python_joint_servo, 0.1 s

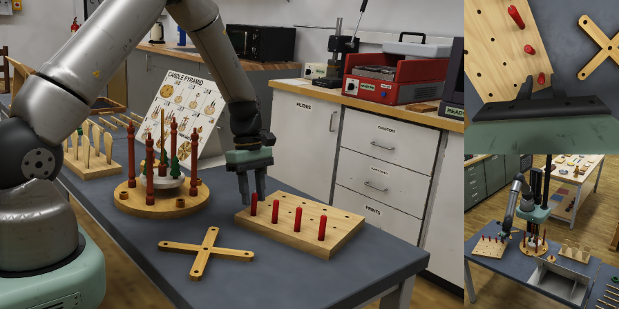R joints -11 38 0 104 -21 43 118, 547 46 70, 0 -25 -97, -100 0 0, 36. Torso joints 501. Base. Camera -87 -685 494, 58 75 -31, 80 -60 5
arm.servo_j([-0.199, 0.669, -0.001, 1.807, -0.371, 0.750, 2.051])
arm.gripper.move(0.036)
torso.move(0.501)
base.move(0.000, 0.000, 0.000)

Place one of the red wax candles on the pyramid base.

arm.servo_j([-0.198, 0.689, -0.008, 1.811, -0.375, 0.724, 2.054])
